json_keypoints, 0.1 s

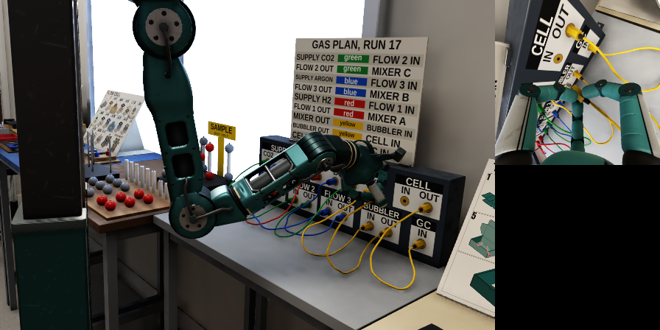R 559 12 154, 64 22 -74, -70 -24 -67, 11, tips 0 -9 133, 15 8 137, -14 8 137. Base. Camera -50 -882 456, 31 93 -22, 95 -31 3
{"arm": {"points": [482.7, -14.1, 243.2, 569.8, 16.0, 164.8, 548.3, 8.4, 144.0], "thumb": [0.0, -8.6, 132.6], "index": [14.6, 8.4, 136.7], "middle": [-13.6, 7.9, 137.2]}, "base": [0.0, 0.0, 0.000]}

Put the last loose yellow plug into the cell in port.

{"arm": {"points": [520.0, -5.4, 224.8, 605.9, 15.1, 142.9, 591.6, 11.3, 129.4], "thumb": [0.0, -8.5, 132.7], "index": [4.8, 2.6, 129.7], "middle": [-3.1, 2.1, 130.0]}, "base": [0.1, 0.0, 0.000]}
